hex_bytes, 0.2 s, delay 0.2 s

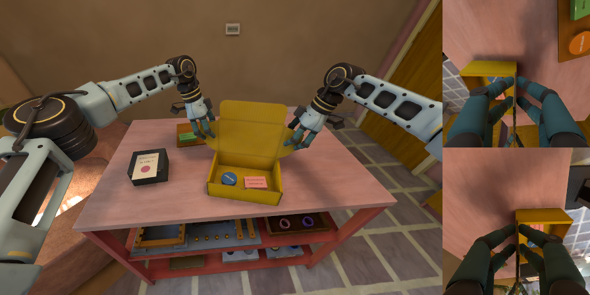R 232 357 432, -30 95 6, -19 0 -98, 0, tips 19 -7 132, 19 10 132, -19 9 132, -19 -8 131. L -45 356 481, 31 95 -5, 16 0 99, 0, tips 18 6 132, 19 -10 132, -19 -10 132, -19 8 131. Base. Head 10 41. Camera 510, 0 66 75, 100 0 0

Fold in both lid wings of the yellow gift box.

7F684880689E7FA994FFF8008427D28007927C480078F7C28008697D07FA7C980377980566AFFF8007AD7CC8008807BA8008777BD8007867C3800800800800800
